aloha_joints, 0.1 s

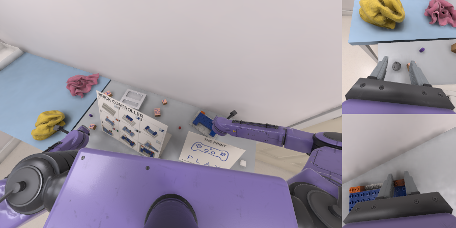R joints 66 54 66 112 -5 83 94, 453 -272 34, 50 -29 -82, -50 -87 0, 30. L joints 104 132 31 126 -21 66 83, 249 572 83, 34 61 -72, 88 -48 0, 58. Torso joints 831. Base. Head 8 64. Camera 111 9 766, 43 6 -90, 14 -99 0
[1.812, 2.296, 0.547, 2.192, -0.366, 1.154, 1.448, 0.61, 1.147, 0.946, 1.154, 1.962, -0.092, 1.454, 1.646, 0.32, 0.831, 0.000, 0.000, 0.000, 0.141, 1.118]

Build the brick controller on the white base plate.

[1.813, 2.294, 0.547, 2.193, -0.365, 1.157, 1.447, 0.61, 1.133, 0.937, 1.152, 1.943, -0.096, 1.439, 1.659, 0.00, 0.831, 0.000, 0.000, 0.000, 0.141, 1.118]
